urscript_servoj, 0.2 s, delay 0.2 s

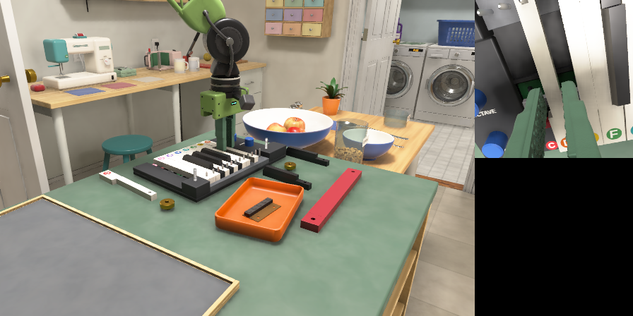R joints -15 38 101 0 41 51, 831 214 867, 0 0 -100, -58 -81 0, 17. Torso joints 531. Camera 910 -559 1158, -6 93 -37, 100 7 1
servoj([-0.2701, 0.6662, 1.7585, 0.0046, 0.7161, 0.8899])
rq_move(214)
set_torso([0.531])

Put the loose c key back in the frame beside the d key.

servoj([-0.2528, 0.6034, 1.8096, 0.0045, 0.7276, 0.8728])
rq_move(206)
